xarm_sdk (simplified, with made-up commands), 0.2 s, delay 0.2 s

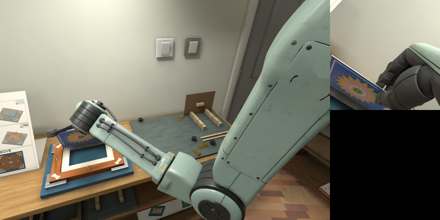R 619 189 156, 36 -7 -93, 91 -17 37, 0, tips 19 46 149, 31 65 150, 8 65 150, -13 50 69. Base. Camera 6 258 588, 71 -48 -52, -53 -85 5
arm.set_servo_cartesian([619.4, 188.7, 155.6, 158.5, -0.1, 79.5])
arm.set_gripper_position(1)
arm.move_thumb(19.5, 45.8, 149.1)
arm.move_index(30.9, 65.0, 150.3)
arm.move_middle(8.2, 65.0, 150.3)
arm.move_ring(-13.5, 50.3, 69.4)
base.move(0.0, 0.0, 0.0)

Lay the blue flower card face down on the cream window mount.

arm.set_servo_cartesian([594.2, 193.5, 124.0, 157.8, -0.1, 79.4])
arm.set_gripper_position(139)
arm.move_thumb(19.4, 35.9, 148.6)
arm.move_index(30.9, 76.2, 150.1)
arm.move_middle(8.2, 75.9, 149.8)
arm.move_ring(-13.5, 49.3, 75.4)
